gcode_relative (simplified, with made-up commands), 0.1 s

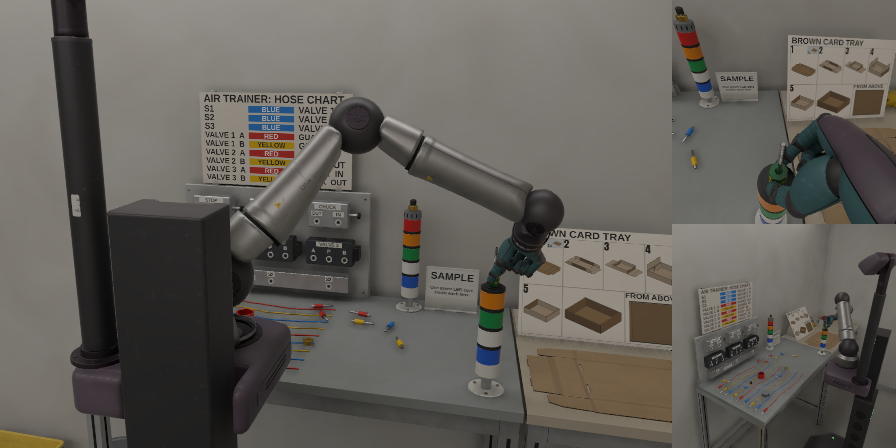R 373 -475 261, 23 45 -86, 89 -45 1, 9, tips 15 27 124, 16 59 126, 7 44 69, -10 42 61, -21 40 56. Base. Camera -801 -381 641, 95 20 -24, 21 -98 1

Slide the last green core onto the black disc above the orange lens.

G91 G1 X0.0 Y0.0 Z0.0 A0.0 B0.0 C1.0 S0.0
M100 (thumb) -0.2 -3.0 0.5
M100 (index) -0.4 2.3 0.8
